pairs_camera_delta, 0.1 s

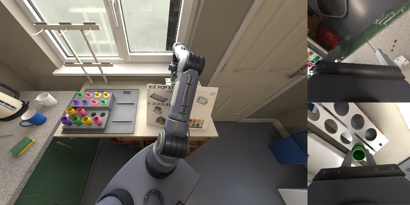R 167 -221 855, 0 61 79, -71 56 -43, 37. L -591 330 207, 0 61 79, -71 56 -43, 110. Base. Head -45 53. Camera 687, 0 -61 -80

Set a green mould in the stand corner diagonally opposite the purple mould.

R: position x=+1 y=+12 z=+16 rotation rx=+0.1 ry=+0.0 rz=+0.0 grip=-36 | L: position x=+0 y=+0 z=+0 rotation rx=+0.1 ry=+0.0 rz=+0.0 | head pan=+0.1 tilt=+0.0
